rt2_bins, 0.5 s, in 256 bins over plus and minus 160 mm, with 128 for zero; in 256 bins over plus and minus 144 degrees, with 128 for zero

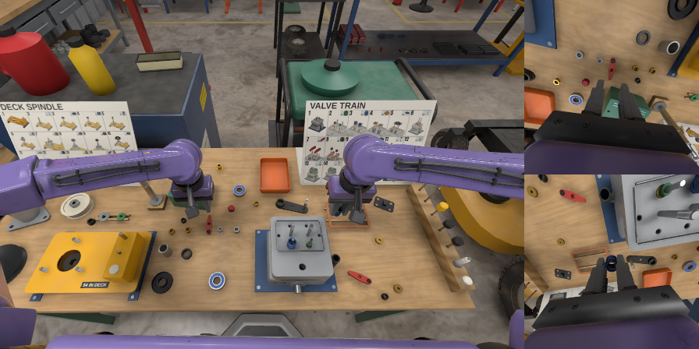R 414 -195 177, 1 0 -100, -2 100 0, 21. L 440 179 131, 0 0 -100, -7 100 0, 28. Base. Camera 124 1 716, 60 1 -80, 1 -100 0

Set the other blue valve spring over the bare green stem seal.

0 79 175 169 128 128 128 255 128 128 128 128 128 128 179 128 128 128
